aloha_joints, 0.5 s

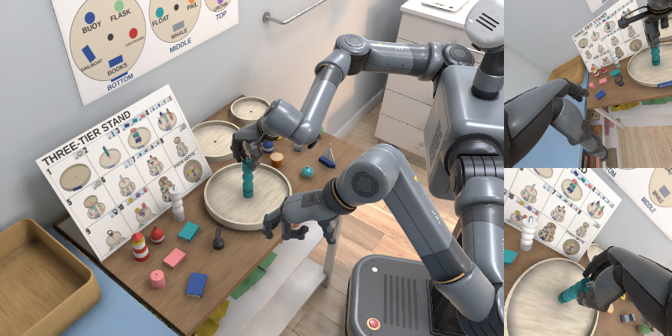R joints 100 13 -81 76 67 -101 116, 600 123 149, -1 0 -100, 81 -59 0, 31, tips 18 22 123, 26 69 124, 6 70 125, -13 41 58. L joints -8 72 47 129 82 -98 24, 422 435 265, 0 0 -100, -100 0 0, 96, tips 17 13 122, 29 -106 123, 6 -107 125, -13 -40 67. Torso joints 542. Base. Camera 392 1018 970, 16 -72 -68, -98 -21 0
[-0.146, 1.265, 0.823, 2.249, 1.439, -1.704, 0.417, 1.00, 0.017, 0.013, 0.122, 0.029, -0.106, 0.123, 0.006, -0.107, 0.125, -0.013, -0.040, 0.067, 1.738, 0.235, -1.411, 1.319, 1.173, -1.756, 2.016, 0.32, 0.018, 0.022, 0.123, 0.026, 0.069, 0.124, 0.006, 0.070, 0.125, -0.013, 0.041, 0.058, 0.542, 0.000, 0.000, 0.000]

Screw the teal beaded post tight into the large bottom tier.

[-0.147, 1.263, 0.823, 2.248, 1.437, -1.703, 0.415, 1.00, 0.017, 0.013, 0.122, 0.029, -0.106, 0.123, 0.006, -0.107, 0.125, -0.013, -0.040, 0.067, 1.624, 0.583, -1.385, 1.675, 1.119, -1.142, 1.133, 0.32, 0.017, 0.023, 0.123, 0.025, 0.069, 0.124, 0.006, 0.070, 0.124, -0.013, 0.041, 0.060, 0.543, 0.000, 0.000, 0.000]
